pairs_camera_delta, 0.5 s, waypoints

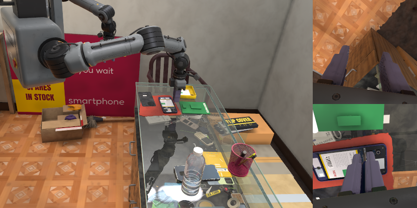R 102 -26 1464, -9 86 50, 22 50 -83, 9. L -296 -276 1746, -9 86 49, 82 -22 53, 50. Base. Camera 1723, 9 -86 -50

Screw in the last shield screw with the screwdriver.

R: position x=-2 y=-2 z=+2 rotation rx=+6.3 ry=-58.6 rz=-34.0 grip=-9 | base forward=+0 left=+0 turn_left=+0.0
